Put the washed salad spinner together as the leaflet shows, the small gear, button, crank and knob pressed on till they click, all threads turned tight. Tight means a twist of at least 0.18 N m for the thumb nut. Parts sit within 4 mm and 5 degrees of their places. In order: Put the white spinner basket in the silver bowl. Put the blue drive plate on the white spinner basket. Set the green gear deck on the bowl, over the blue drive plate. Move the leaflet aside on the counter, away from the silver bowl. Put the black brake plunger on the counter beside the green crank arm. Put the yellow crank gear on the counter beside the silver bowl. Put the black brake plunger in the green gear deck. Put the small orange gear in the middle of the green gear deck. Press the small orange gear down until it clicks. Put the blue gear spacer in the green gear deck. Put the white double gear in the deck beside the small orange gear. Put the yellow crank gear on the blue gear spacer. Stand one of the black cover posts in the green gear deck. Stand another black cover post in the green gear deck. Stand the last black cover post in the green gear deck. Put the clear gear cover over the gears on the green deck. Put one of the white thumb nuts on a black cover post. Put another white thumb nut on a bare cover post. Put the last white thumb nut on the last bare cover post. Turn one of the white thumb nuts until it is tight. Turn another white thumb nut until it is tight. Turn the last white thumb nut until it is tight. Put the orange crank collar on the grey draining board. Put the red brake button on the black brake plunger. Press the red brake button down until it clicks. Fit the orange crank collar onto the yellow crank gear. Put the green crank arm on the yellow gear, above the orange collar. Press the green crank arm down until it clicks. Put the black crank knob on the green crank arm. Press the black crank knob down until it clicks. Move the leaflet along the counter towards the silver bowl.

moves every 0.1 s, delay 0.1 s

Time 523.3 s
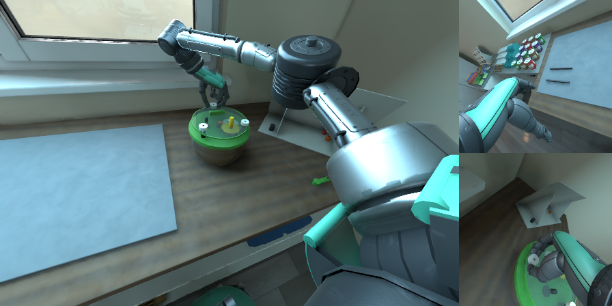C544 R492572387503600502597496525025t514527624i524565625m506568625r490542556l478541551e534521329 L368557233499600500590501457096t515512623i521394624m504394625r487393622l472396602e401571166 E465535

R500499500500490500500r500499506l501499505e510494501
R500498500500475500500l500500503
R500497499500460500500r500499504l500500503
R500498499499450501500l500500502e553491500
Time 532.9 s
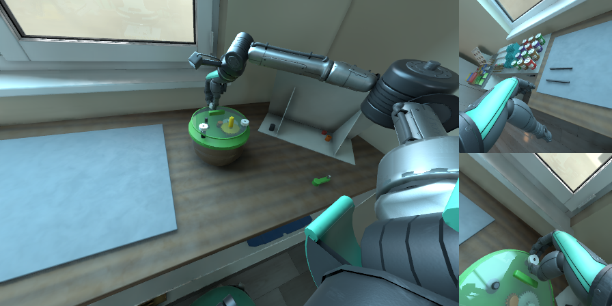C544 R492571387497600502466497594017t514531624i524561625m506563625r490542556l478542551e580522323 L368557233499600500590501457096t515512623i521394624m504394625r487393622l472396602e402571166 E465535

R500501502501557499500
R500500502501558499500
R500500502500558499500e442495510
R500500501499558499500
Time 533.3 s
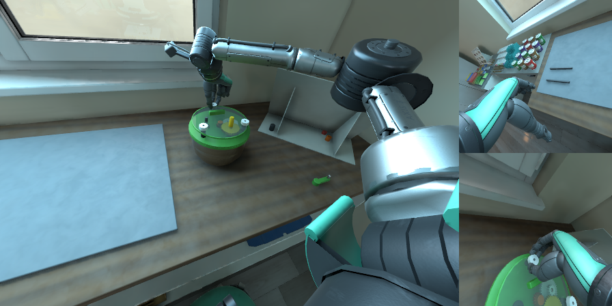C544 R492571387499600505544496590016t515531624i524561625m506563625r490543556l478542551e563518328 L368557233499600500590501457096t515512623i521394624m504394625r487393622l472396602e401571166 E465535

R500500501499555498500t502513496i499495498m500494498
R500500500499549499500t501503500i500499500m500499500
R500499499499539499500t500499500i500501500m500501500e455504496
R500500499499522499500t501499500i500502500m500501500
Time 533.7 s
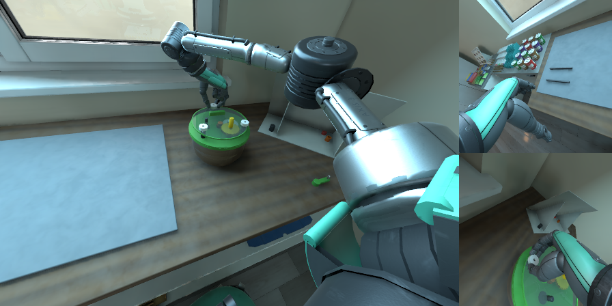C544 R492572388502600503593497537018t514529624i524561625m506564625r490543556l478542551e541520329 L368557233499600500590501457096t515512623i521394624m504394625r487393622l472396602e402572166 E465535

Rt501499500i500503500m500502500
R500500498500501500500t501498500i500503500m500502500
Rt500495500i500507500m500505499r500499502l500499501
Rt500496500r501497503l501497503
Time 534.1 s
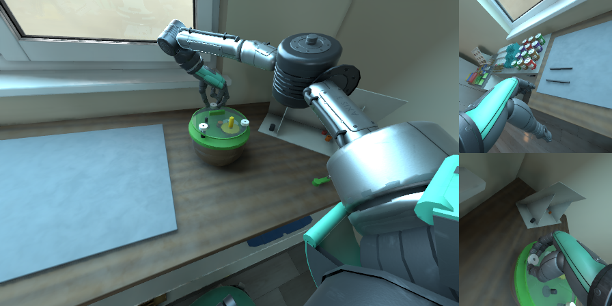C544 R492572387503600503597496525023t515528624i524564625m506567625r490543556l478542551e534520328 L368557233499600500590501457096t515512623i521394624m504394625r487393622l472396602e402572166 E465535

Rm500502500r500499505l500499504
R500499500500492500500r500499504l500499503
R500498500500477500500r500501505l500501504
R500497500500462500500m501500500r500499505l501499505e540489502
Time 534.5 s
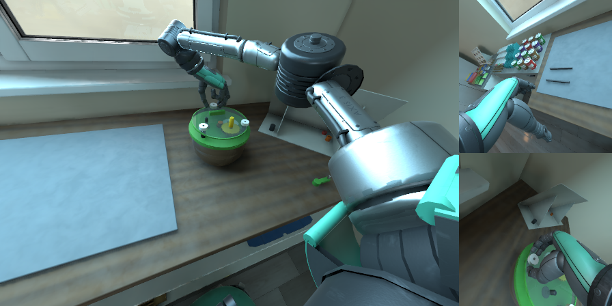C544 R492571387503600503594496533030t515524624i524570625m506570625r490541561l478540555e535520328 L368557233500600500590501457096t515512623i521394624m504394625r487393622l472396602e402572166 E465535

R500498499499451500500
R500499498499445501500r500499503e557493497
R500501498499444501500
R500501498500444501500
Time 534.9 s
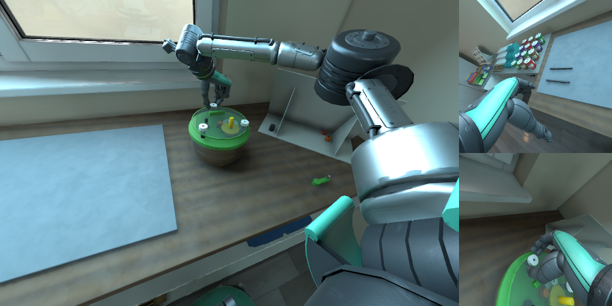C544 R492571387501600504550496586031t515524624i524570625m507570625r490540566l479539559e554517329 L368557233500600500590501457096t515512623i521394624m504394625r487393622l472396602e402572166 E465535

R500500499500443501500e553510488
R500499499500444501500
R501500499499445501500
R501500500499448501500
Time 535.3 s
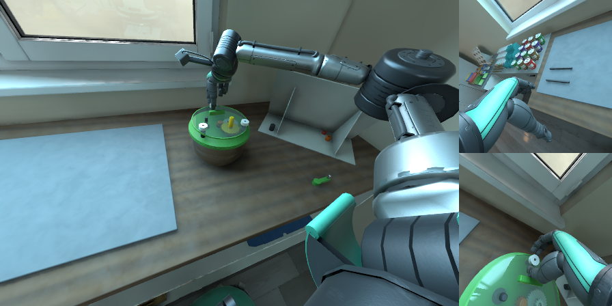C544 R491571386498600503473497596031t515524624i524570625m507570625r490540566l479539559e575519324 L368557233500600500590501457096t515512623i521394624m504394625r487393622l472396602e402571166 E465535

R501499501500454501500e513507495
R501499501500466502500
R501501501500483502500
R501504501
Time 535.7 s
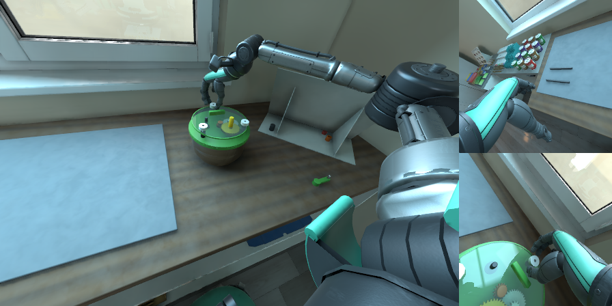C544 R492571386497600501425497566031t515524624i524570625m507570625r490540566l479539559e582523322 L368557233499600500590501457096t515512623i521394624m504394625r487393622l472396602e402571166 E465535

R500503500
R500503500500500500500
hold
Rt501499501
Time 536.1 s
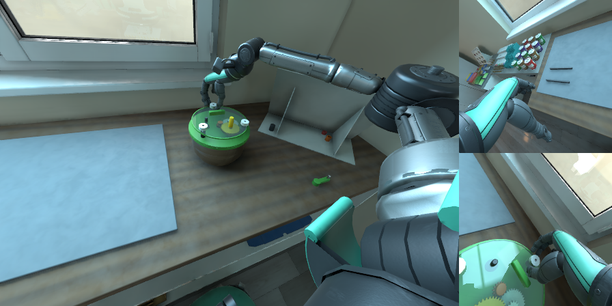C544 R492571386496600502424496565031t514524624i524570625m507570625r490540566l479539559e582524322 L368557233499600500590501457096t515512623i521394624m504394625r487393622l472396602e402572166 E465535

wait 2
R502500502
R503498503t501503500i500497500m500497500
R503497502t500505500i500495500m500495500
Rt500506500i500495500
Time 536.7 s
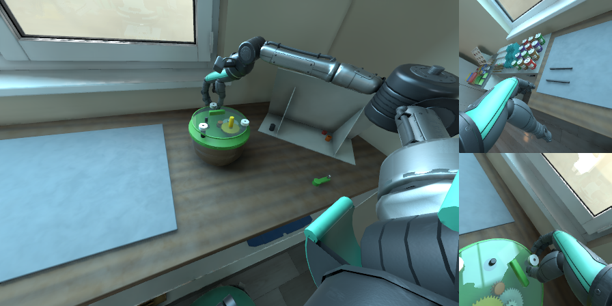C544 R492571387496600501424496565029t515525625i524569625m507568625r490540566l479539559e582524322 L368557233500600500590501457096t515512623i521394624m504394625r487393622l472396602e402571166 E465535

Rt500505500i500495500m500495500
Rt500505500i500495500m500495500
Rt500506498i500498499m499497499
Rt501516495i499493498m499493497r500500497l500500498
R500500500t503526490i498489496m499489494l501500497
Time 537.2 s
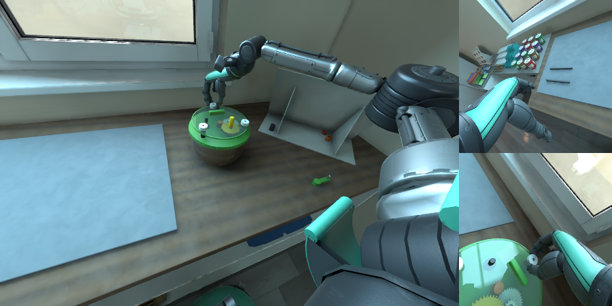C544 R493571387496600501424496565020t515529625i524563625m506564626r490540566l479539559e583524321 L368557233499600500590501457096t515512623i521394624m504394625r487393622l472396602e402571166 E465535

Rt503528489i498488496m500488494r500500497
Rt503528489i498487495m500487494r500500497l501501497
R500499500500502500500r500500497
R499499500500511500500l500500498
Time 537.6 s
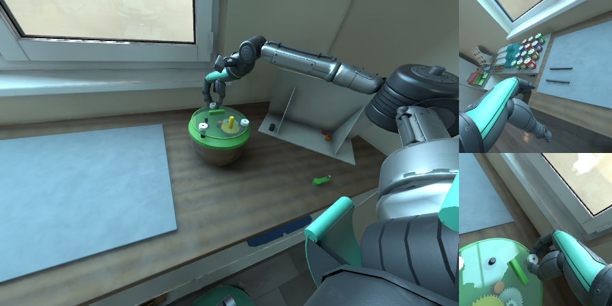C544 R493571387496600501424496565016t515531624i524562625m506563625r490540562l479540556e582524321 L368557233499600500590501457096t515512623i521394624m504394625r487393622l472396602e401571166 E465535

R499499501500521500500i498488496m499487495r500500497l500500498
R499499501500526500500
R499499501500527500500r500501497l500501498e494492502
R499499501501527500500
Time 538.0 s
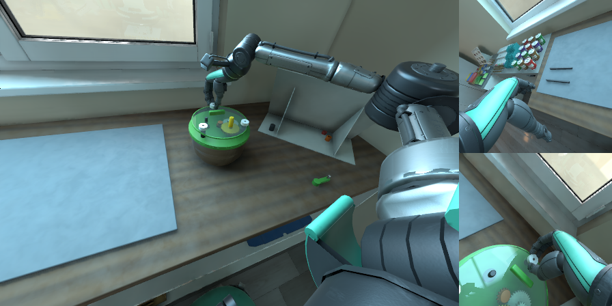C544 R493571387497600502446497584016t515531624i524562625m506563625r490540559l479540553e582523322 L368557233499600500590501457096t515512623i521394624m504394625r487393622l472396602e401572166 E465535

R499499501501527500500
R500499501500527500500r500501499l500501499
R500499502500525500500
R499499502501517499500
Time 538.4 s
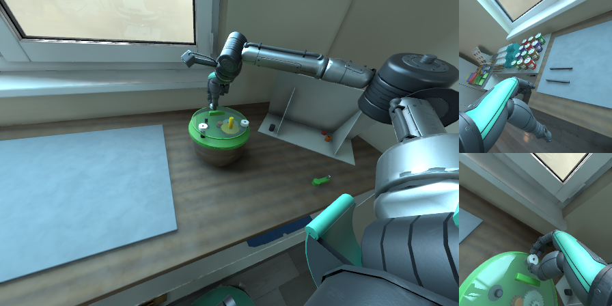C544 R492571387497600503480497598016t514531624i524561625m506563625r490541557l478541552e578521324 L368557233499600500590501457096t515512623i521394624m504394625r487393622l472396602e402572166 E465535

Rr499501499l500501499
R500499501
Rt507528489
R500499501500502500500
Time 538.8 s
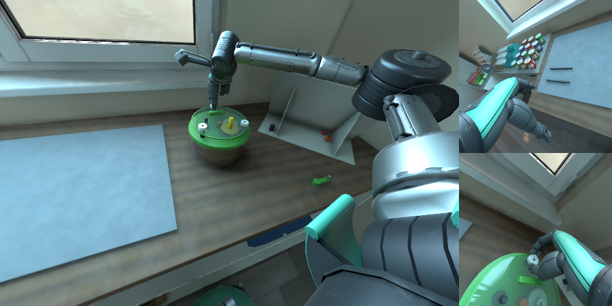C544 R492571387498600504490496599016t513531624i524561625m506563625r490542556l478542551e574520325 L368557233499600500590501457096t515512623i521394624m504394625r487393622l472396602e402572166 E465535

R500499501500511500500e490494503
R499499501500520500500
R499498501500526500500t506527490m500488495r500501499
R499498501500525500500
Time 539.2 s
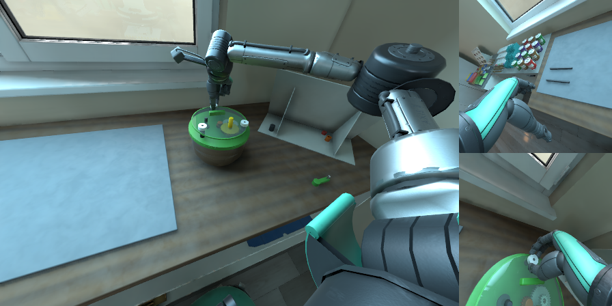C544 R492571387499600504509496600016t513531624i524561625m506563625r490542556l478542551e571518326 L368557233499600500590501457096t515512623i521394624m504394625r487393622l472396602e402572166 E465535

R499499501500517500500
hold
Rt508526490i497490497
Rt508525491m499488495
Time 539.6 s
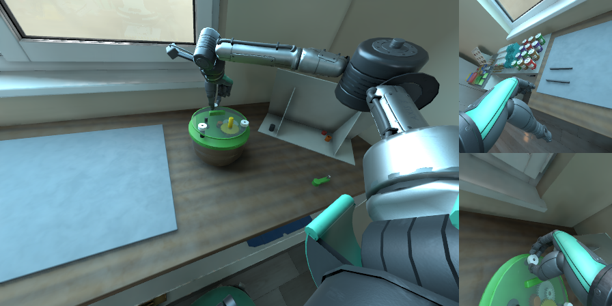C544 R492571388499600504528497596016t513531624i524561625m506563625r490543556l478542551e565518327 L368557233499600500590501457096t515512623i521394624m504394625r487393622l472396602e402572166 E465535

R500498501500502500500i497491497
R500498501500511500500t508524491m500489495e488495502
R499499501500520500500
R499498501501526500500
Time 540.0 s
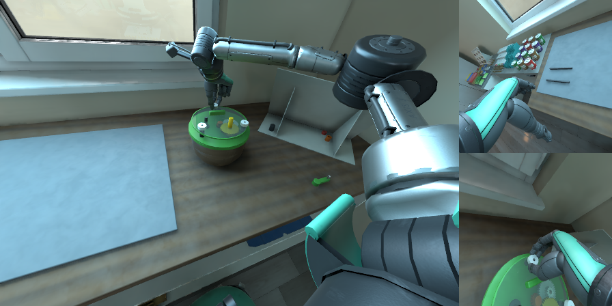C544 R493571388500600504537497593017t514531624i523562625m506563625r490543556l478542551e563517327 L368557233499600500590501457096t515512623i521394624m504394625r487393622l472396602e401571166 E465535

R499498501501526500500
R499498501500517499500t508525490i499490496
hold
Rt510526490i498489496m499487494
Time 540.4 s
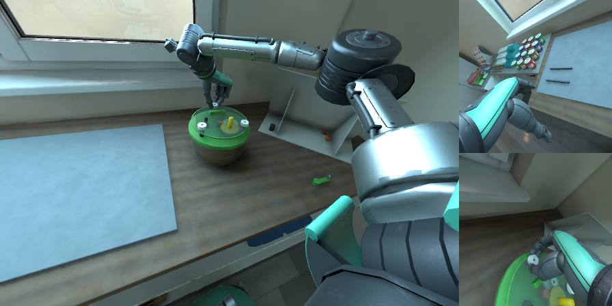C544 R493571388501600504562496579017t512531624i524561625m507564625r490543556l478542551e555516329 L368557233499600500590501457096t515512623i521394624m504394625r487393622l472396602e402571166 E465535

Rt511528489m499486494
R499498500500502500500i498488496
R499498501500511500500i498488496
R499498501500521500500
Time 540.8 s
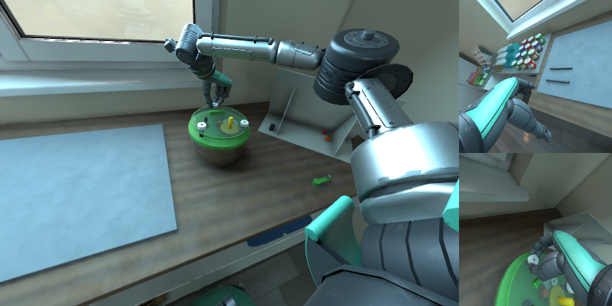C544 R493571388502600503564496577016t513531624i524561625m506564625r490543556l478542551e554516329 L368557233499600500590501457096t515512623i521394624m504394625r487393622l472396602e401571166 E465535

R499498501501526500500m499486493e473500500
R499499501501526500500
R499498500500517500500
Rt513528489
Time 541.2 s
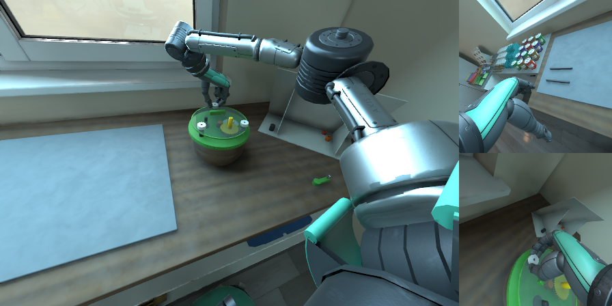C544 R493571388503600503585496552016t512532624i524561625m505564625r490543556l478542551e544517329 L368557233499600500590501457096t515512623i521394624m504394625r487393622l472396602e402572166 E465535

R500498500500502500500
hold
hold
hold
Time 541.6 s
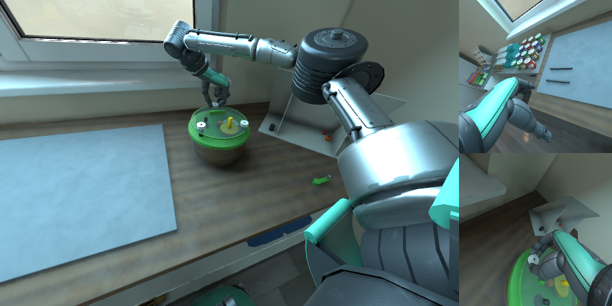C544 R493571388503600503587496550016t512532624i524561625m505564625r490543556l478542551e543517329 L368557233499600500590501457096t515512623i521394624m504394625r487393622l472396602e401572166 E465535

R499499500500497500500t514527489
R499499500500493501500t514525490i497489496m500486494
R499498500500490501500t514523491i497490496m500487494
R498498500500491500500t510517494i498492497m500491496
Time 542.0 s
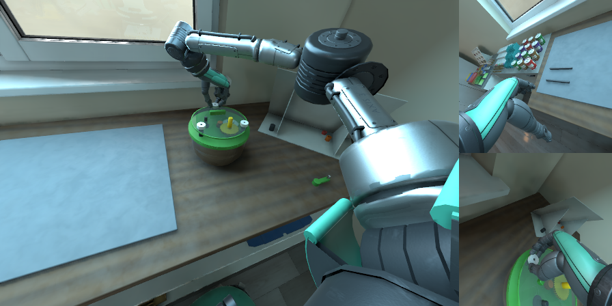C544 R493571388502600503583496555016t513531624i523562625m505564625r490543556l478542551e544517329 L368557233499600500590501457096t515512623i521394624m504394625r487393622l472396602e402572166 E465535

R498498500500495500500t503506499i500497499m500497499
R498498500500498500500t498500500i501499500m500501500
Rt498499500i501500500m500501500
Rt499499500i500501500m500502500
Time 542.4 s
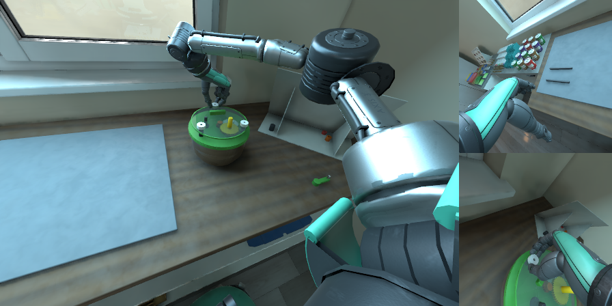C544 R493571388502600504579496561019t513530624i524563625m505566625r490543556l478542551e547517329 L368557233499600500590501457096t515512623i521394624m504394625r487393622l472396602e402572166 E465535

Rt500498500i500502500m500502500
Rt501494500i500506500m500505500r500499501l500499501
Rt502494500m501506499r500499502l501498504
Rt502496500m501504500r500499505l500499503
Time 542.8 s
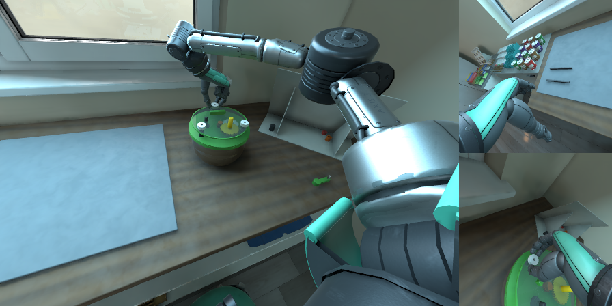C544 R493571388502600504579496561027t513526624i524567625m505570626r490542556l478542551e547517329 L368557233499600500590501457096t515512623i521394624m504394625r487393622l472396602e402572166 E465535

Ri500502500m501500500r500499504l501498506
Rt501500500m501497500r500499507l500500503
Rr500499505l500500503
Rr500499505l500500502
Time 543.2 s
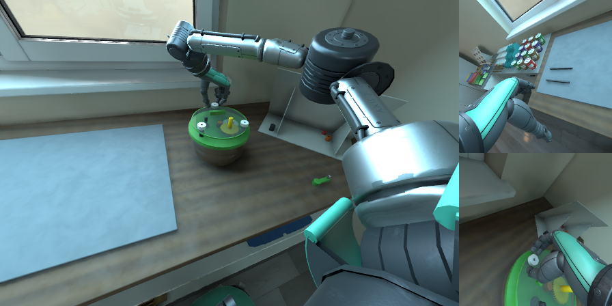C544 R493571388502600504579496561031t514524624i524570625m506571625r490541563l478540557e547517329 L368557233499600500590501457096t515512623i521394624m504394625r487393622l472396602e402572166 E465535

Rr500500502
hold
R500500500500498500500l501500501
R500500499500487500500
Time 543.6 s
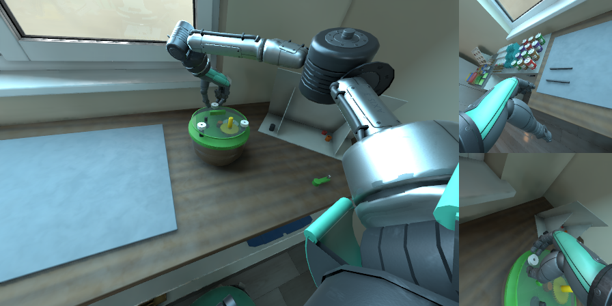C544 R493571388502600503579496561031t515524624i524570625m507570625r490540566l478540558e547517329 L368557233499600500590501457096t515512623i521394624m504394625r487393622l472396602e402572166 E465535

R500499499500475500500e527496498
R501499499500469500500l500499501
R501500499500470501500t500503500i500497500m500497500
R500501499500480501500t500505500i500495500m500495500
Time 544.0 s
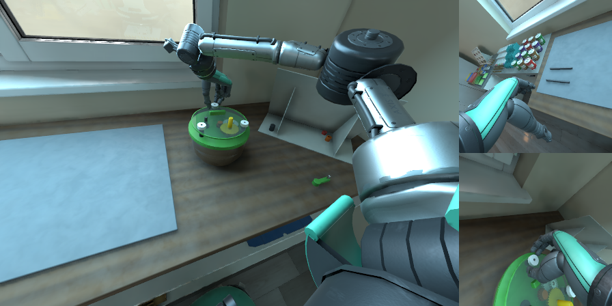C544 R492571388501600504553496584031t515524624i524570625m507570625r490540566l479539559e555516329 L368557233499600500590501457096t515512623i521394624m504394625r487393622l472396602e402572166 E465535

hold
Rt500505500i500495500m500495500
Rt500504500i500495500m500501500
Rt500504500m500501500
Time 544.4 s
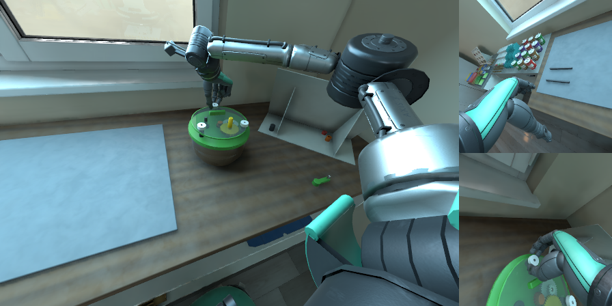C544 R492571388500600504543496590021t515529625i524564625m507565626r490540566l478539560e561517328 L368557233500600500590501457096t515512623i521394624m504394625r487393622l472396602e402572166 E465535

Rt501505498i499498499m500496498l501500499
Rt502515495i498494498m499491497r500500497l501500498
Rt502519493i498492497m499489496l501500497
Rr500500497
R501499500500502500500i499492497m500490497r500500497l501500497
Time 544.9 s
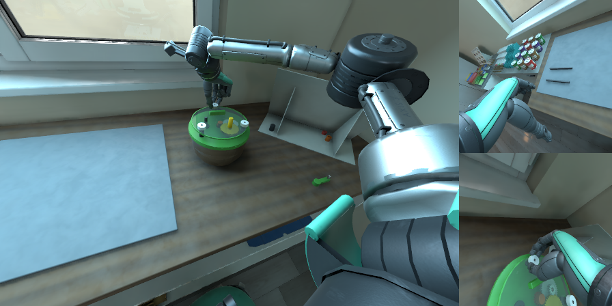C544 R492571388500600504543496590016t515532624i523561625m506565625r490540563l479539557e561517328 L368557233499600500590501457096t515512623i521394624m504394625r487393622l472396602e402572166 E465535

R501499500500511500500r500500497e489496501
R500499500500520500500l501501498
R500499500500525500500r500500497l500500498
R500499500500525500500t503519494m499488496l500500498
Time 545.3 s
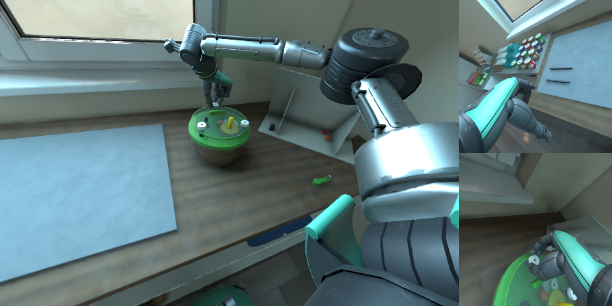C544 R493571388501600504559496581016t513532624i523560624m507565626r490540561l479539555e557516328 L368556233499600500590501457096t515512623i521394624m504394625r487393622l472396602e401571166 E465535

R500499500500517500500t505521492i499492497m499486494r500501497l500500498
R500499499t508524491m499484493l500501498
Rt509525490i498492497
Rr500501499l500501499
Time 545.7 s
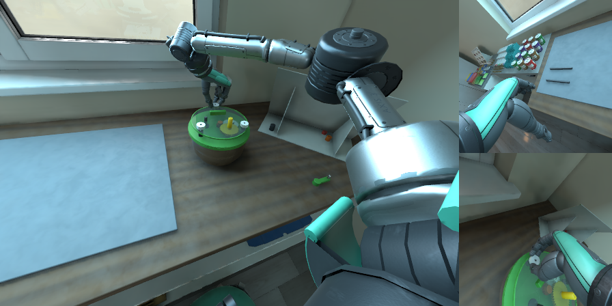C544 R493571388501600504574496568015t510533623i524558624m507566626r490541558l479540552e550517329 L368556233499600500590501457096t515512623i521394624m504394625r487393622l472396602e402571166 E465535

R500499499500502500500t509525490m498483492l500501499
R500499500500513500500
R500499500500522500500t510525490r499501499l500501499
R499499499500518500500
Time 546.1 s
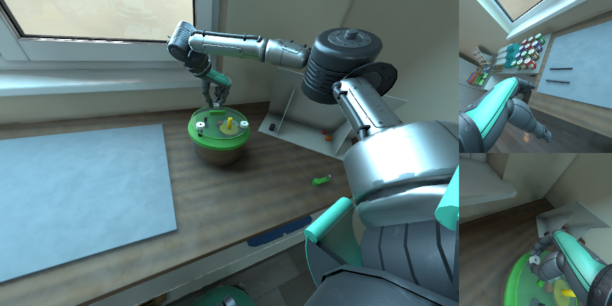C544 R493571388502600504581496559014t510533623i523558624m507566626r490542557l478541551e548517329 L368556233499600500590501457096t515512623i521394624m504394625r487393622l472396602e401571166 E465535

Rt512524491m498481492r499501499
hold
R500498498499501500500t513524490
Re497496499
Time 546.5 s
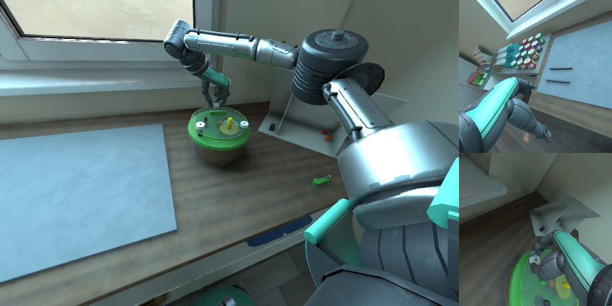C544 R493571388502600504586496550014t510533623i523558624m507567626r490542556l478542551e543518329 L368556233499600500590501457096t515512623i521394624m504394625r487393622l472396602e401571166 E465535

R499499498500501500500
Rt514524490m498480491r500501500
hold
R499499498500500500500t514522491i499493497m498482492
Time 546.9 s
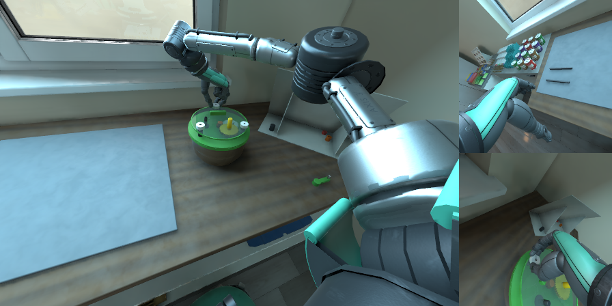C544 R493571388503600503586496550014t511534623i523558624m507567626r490543556l478542551e543517329 L368557233499600500590501457096t515512623i521394624m504394625r487393622l472396602e401571166 E465535

R499499498500495500500t512520493i499494498m499483493
R500500497499490500500t495511496i500496499m500488496
R501499498499487500500t493504499m500496500
R501499499500486500500t494503500m500501502
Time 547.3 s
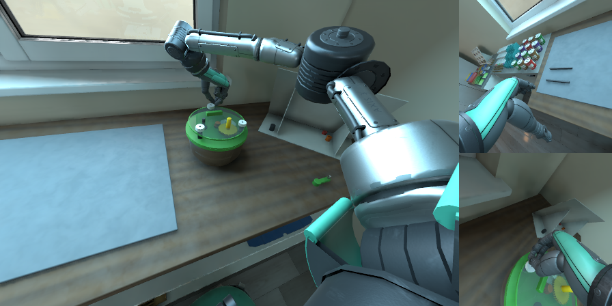C544 R493571388502600503582496558000t523548618i523558624m506552620r490543556l478542551e545517329 L368557233500600500590501457096t515512623i521394624m504394625r487393622l472396602e402572166 E465535

R500501499500491500500t495497501i500498499m500505502r500499502l500499501
Rt494485504i500506501m500512503r500499503l501498505
Rt494477505i501511501m501516503r500498508l501498508
R500501499t494475506i500511502r500498507
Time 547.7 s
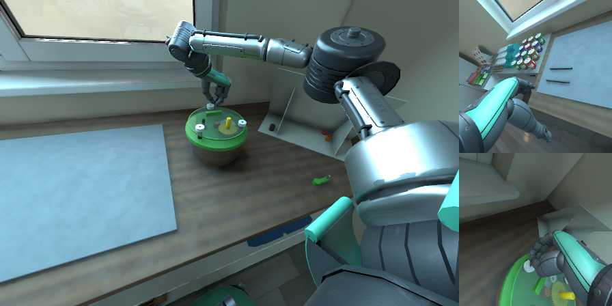C544 R493570388502600504575496566000t520546619i523560624m506560623r490542558l478540553e548516329 L368557233499600500590501457096t515512623i521394624m504394625r487393622l472396602e402572166 E465535

Rt493473506i500507501
Rt492472505i500503500r500499503l500500502
R499504498499499500500t491472504m500501501
Rt490470503
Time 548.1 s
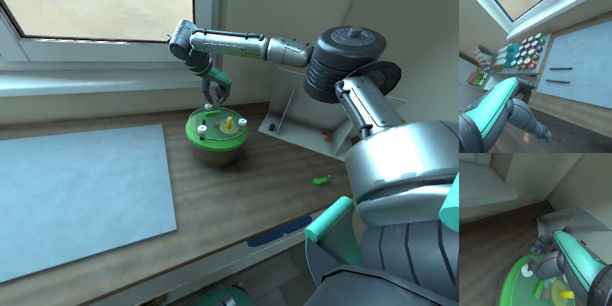C544 R493570389502600504575496566017t520537621i523569625m507569625r490540565l479539559e548516329 L368557233499600500590501457096t515512623i521394624m504394625r487393622l472396602e401572166 E465535

Rt490469502
Rt489468502
Rt490473501
hold
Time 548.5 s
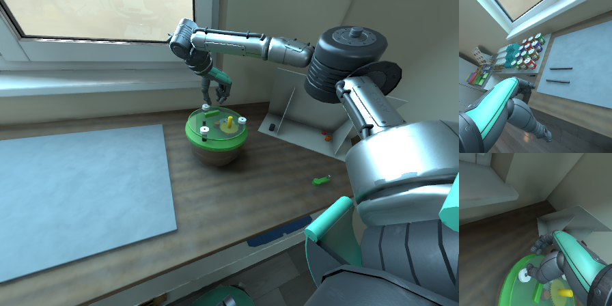C544 R493569389501600504575496566028t517527623i524570625m507570626r490540566l478539560e549516329 L368557233499600500590501457096t515512623i521394624m504394625r487393622l472396602e401572166 E465535

Rt490475501
Rt489475501
hold
hold
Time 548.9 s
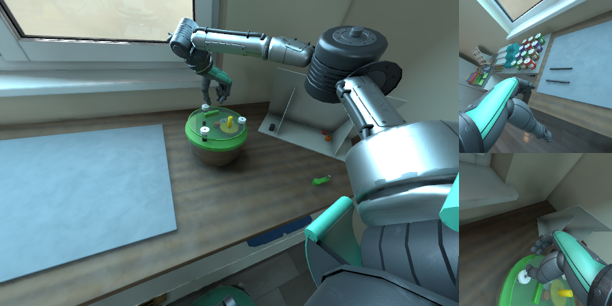C544 R493569389501600504575497566030t517525624i524570625m507570626r490540566l478539560e549516329 L368557233499600500590501457096t515512623i521394624m504394625r487393622l472396602e401572166 E465535

Rt488476500
hold
hold
R500503498t487476499
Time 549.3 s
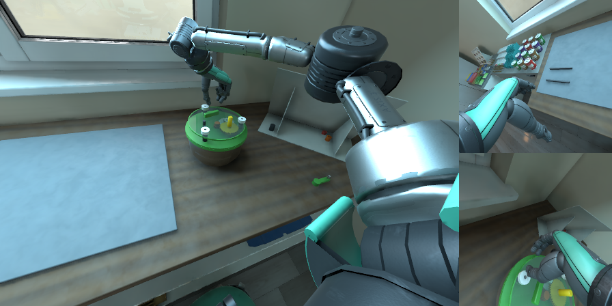C544 R493569389501600504575497566031t517524624i524570625m507570626r490540566l478539560e549516329 L368557233499600500590501457096t515512623i521394624m504394625r487393622l472396602e401572166 E465535

R501499500
R501496500t488478499
R501492501t497490499
R501490501t506511501
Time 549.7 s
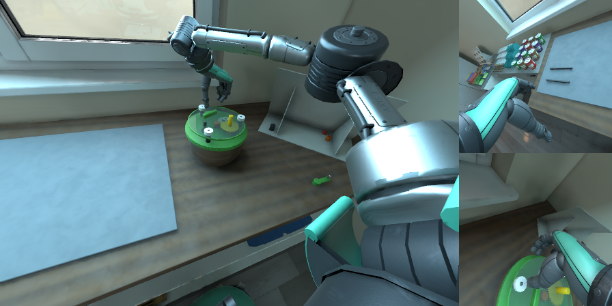C544 R494568389502600503575497566053t504502624i524570625m507570626r490540566l478539560e549516329 L368557233499600500590501457096t515512623i521394624m504394625r487393622l472396602e402571166 E465535

R501491501t510520501
R501494500t509520500
Rt506512500
R500500500
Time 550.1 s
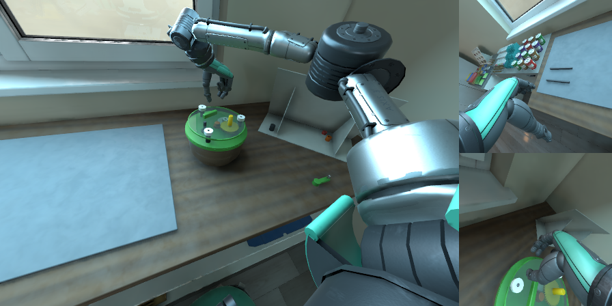C544 R494565389502600503575496566034t513521624i524570625m507570626r490540566l478539560e549515329 L368557233499600500590501457096t515512623i521394624m504394625r487393622l472396602e402571166 E465535

Rt501502500
R500499499
R500494496
R500488493500498500500
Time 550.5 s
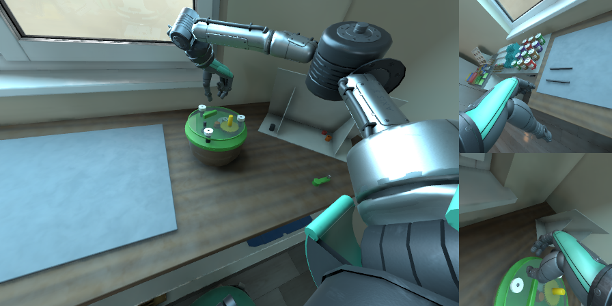C544 R494565389502600503575496566031t515524624i524570625m507570626r490540566l478539560e549515329 L368557233499600500590501457096t515512623i521394624m504394625r487393622l472396602e402571166 E465535

R500489490500491500500t500499500e514492498
R500493489500484500500e520494497
R500497490500481500500e523498497
R500499491500481500500e523500497
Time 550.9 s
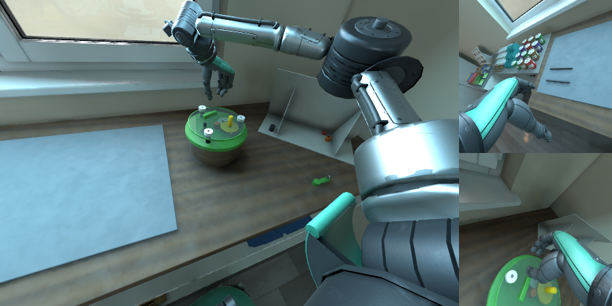C544 R494561386501600504564496577032t515523624i524570625m507570626r490540566l478539560e554513328 L368557233499600500590501457096t515512623i521394624m504394625r487393622l472396602e402572166 E465535

R500500491499481500500e523500496
R500498492500481501500
R500500492500481500500
R500498492500481500500
